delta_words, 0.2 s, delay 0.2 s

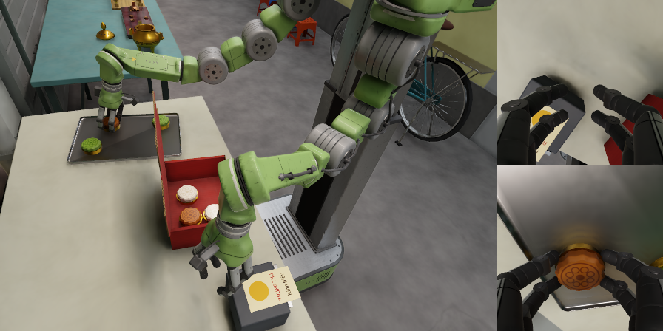R -441 697 897, -24 97 1, -1 0 -100, 48, tips 18 -32 147, 18 33 146, -18 31 146, -18 -32 146. L -7 583 280, -12 98 -12, -77 -1 64, 30, tips 18 23 147, 18 -23 147, -18 -23 147, -18 23 146. Base. Camera 722, 6 69 72, 100 -9 0

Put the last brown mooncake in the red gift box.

R right 2 up 28 near 1 tipaway 0 close 15t500505499i500492498m500492498r500508498 L right 0 close 1t500500500i500500500m500500500r500500500 B500500500
